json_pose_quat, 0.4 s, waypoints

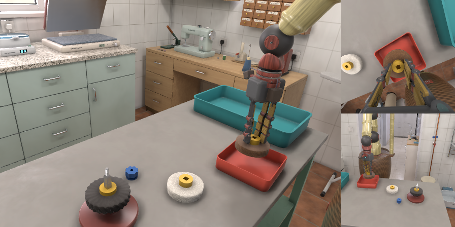R 418 135 122, -1 1 -100, -22 -97 -1, 36. Camera 43 750 501, 71 -55 -43, -59 -81 6
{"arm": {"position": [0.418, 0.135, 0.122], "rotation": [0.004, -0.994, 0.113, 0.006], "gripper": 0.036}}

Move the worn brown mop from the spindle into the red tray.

{"arm": {"position": [0.417, 0.127, 0.104], "rotation": [-0.001, -0.994, 0.113, 0.005], "gripper": 0.001}}
